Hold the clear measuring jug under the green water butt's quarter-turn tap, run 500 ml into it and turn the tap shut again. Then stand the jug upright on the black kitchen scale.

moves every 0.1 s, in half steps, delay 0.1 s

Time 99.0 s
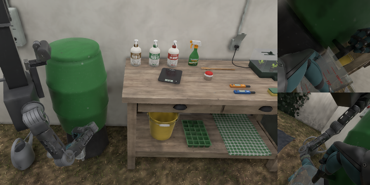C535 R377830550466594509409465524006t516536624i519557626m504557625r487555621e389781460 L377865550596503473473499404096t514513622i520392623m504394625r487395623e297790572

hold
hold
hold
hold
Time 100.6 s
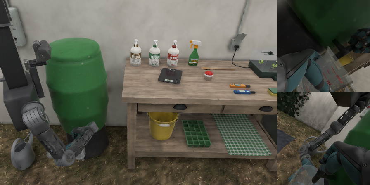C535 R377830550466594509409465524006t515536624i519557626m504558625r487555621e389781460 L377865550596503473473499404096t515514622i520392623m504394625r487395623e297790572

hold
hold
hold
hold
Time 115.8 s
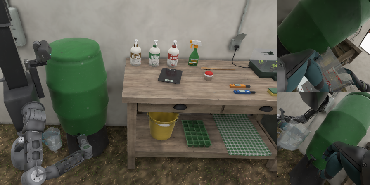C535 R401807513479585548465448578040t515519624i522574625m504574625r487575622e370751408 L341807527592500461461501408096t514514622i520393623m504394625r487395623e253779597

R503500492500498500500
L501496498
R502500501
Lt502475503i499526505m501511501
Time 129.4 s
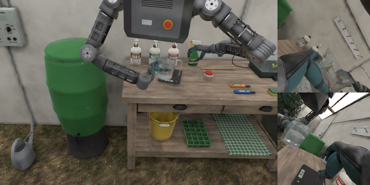C535 R601656581450585516419447525040t515519624i522574625m504574625r487575622e656600487 L548654545592498540540501408096t514514622i520393623m503394625r487395622e435628529

B508470519
B506474516
B504478513
B503482510
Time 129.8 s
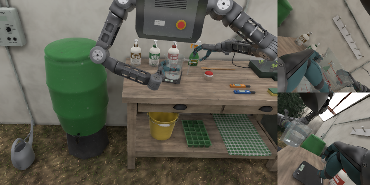C535 R612656585449585513418447521040t515519624i522574625m504574625r487575622e671600494 L561654546589498545545501411096t514514622i520393623m503394625r487395622e449628523

B502487507
Lt502475503m501511501 B502492505
hold
hold
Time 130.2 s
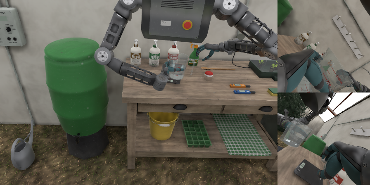C535 R616656586449585512417447519040t515519624i522574625m504574625r487575622e678600497 L566654546588498547547501412096t514514622i520393623m503394625r487395622e455628521

hold
hold
hold
hold
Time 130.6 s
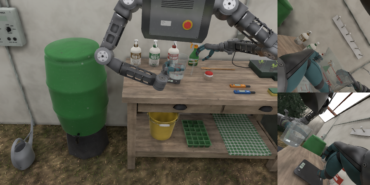C535 R616656586448585512417447519040t515519624i522574625m504574625r487575622e678600497 L566654546588498547547501412096t514514622i520393623m503394625r487395622e455628521

hold
L502500507
L502504518500498500500
L503512539500494500500
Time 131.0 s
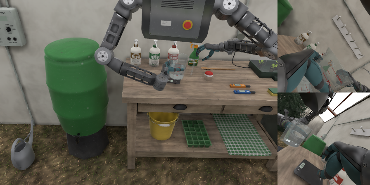C535 R616656586448585512417447519040t515519624i522574625m504574625r487575622e678600497 L566654547588499547547501412096t514514622i520393623m503394625r487395622e455628521

L507520558500490500500
L509524574500488500500
L509528580501488498500
L509530582500488500500
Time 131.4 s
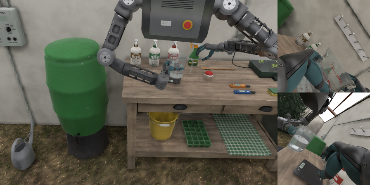C535 R616656586449585512417447519040t515519624i522574625m504574625r487575622e678600497 L567658558585499553553501415096t515514622i520393623m503394625r487395622e458631523

L508530584500488500500e529520525
L509528582500486500500e530518528
L508528584500486500500
L510528584500488500500
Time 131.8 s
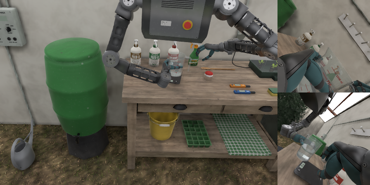C535 R616656586449585512417447519040t515519624i522574625m504574625r487575622e678600497 L568664575580498560560501420096t515514622i520393623m503394625r487395622e464634528

L510530584500488500500
L510528584500486500500
L509528582500486500500
L509530576500488500500e540512531
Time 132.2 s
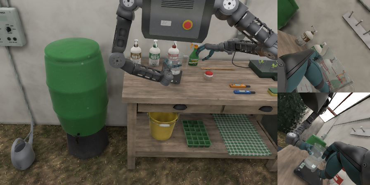C535 R616656586449585512417447519040t515519624i522574625m504574625r487575622e678600497 L570671593574498567567501426096t515514622i520393623m503394625r487395622e473638533

L506532566500490500500e539510533
L506534547500494500500e533508525
L503536527498496499500e529506515
L500534511
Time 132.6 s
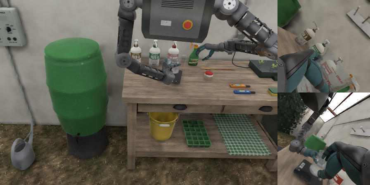C535 R616656586449585512417447519040t515519624i522574625m504574625r487575622e678600497 L571678607569498572572501431096t515514622i520393623m503394625r487395623e481640540

L501528504
L501522503
L500516500
L500508500
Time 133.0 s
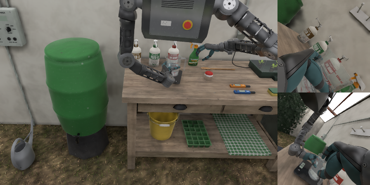C535 R616656586449585512417447519040t515519624i522574625m504574625r487575622e678600497 L571685609568498573573500432096t515514622i520393623m503394625r487395622e485641541

L498508499499500502500
hold
L496506501t497474503i499526505
hold
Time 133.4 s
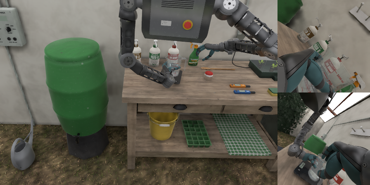C535 R616656586449585512417447519040t515519624i522574625m504574625r487575622e678600497 L572685609568498573573501432096t518514622i521393623m504394625r488396623e486641541

hold
L494506500t497481503i499520504m500508501r500505501
Lt499494502i500506502m500503501r500502500
Lt500501500i500499500m500499500r500499499
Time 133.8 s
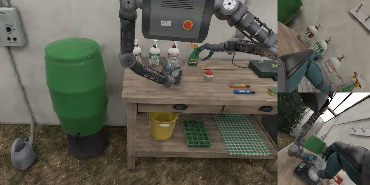C535 R616656586449585512417447519040t515519624i522574625m504574625r487575622e678600497 L572685609568498573573501432096t517514622i522393623m504394625r488396623e486641541

Lt500502499i500496498m500497499r500496498
Lt500502499i499494496m500494497r500494497
Lt499509495i499482487m500489493r500484491
Lt500520485i499485490m500482487r500478484
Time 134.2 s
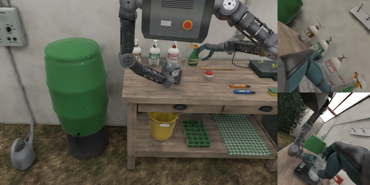C535 R616656586448585512417447519040t515519624i522574625m504574625r487575622e678600497 L571686609568498573573501432096t518519620i522390621m504391624r488392621e486641541

Lt499518485i500485489r500482487
Lt499509490m500489491r500490492
Lt498501497m500494495r500496497
Lt497499500
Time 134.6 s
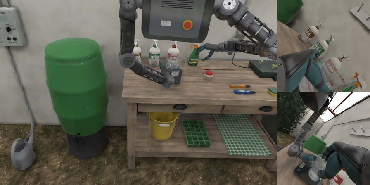C535 R616656586448585512417447519040t515519624i522574625m504574625r487575622e678600497 L571686609568498573573500432096t517538606i521372608m504373611r488371606e486641541

L496500494t499499501
L489498490t500499500
L478496477
L469494468
